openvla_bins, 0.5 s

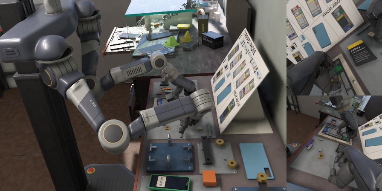R 147 130 1192, -24 82 52, 20 -49 85, 9, tips 18 30 106, 18 64 108, 6 43 74, -10 40 66, -22 39 59. L 194 35 1355, 10 85 52, -99 3 13, 16, tips 17 -25 107, 17 -68 108, 7 -43 74, -10 -41 65, -22 -39 59. Base. Camera 765, -11 -85 -52

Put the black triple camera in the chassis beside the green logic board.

128 128 128 128 128 128 23 128 128 128 128 128 128 128 128 128 128 128 128 128 128 128 117 108 142 128 128 128 81 126 136 129 126 120 128 128 128 128 128 129 129 128 128 128 128 128 128
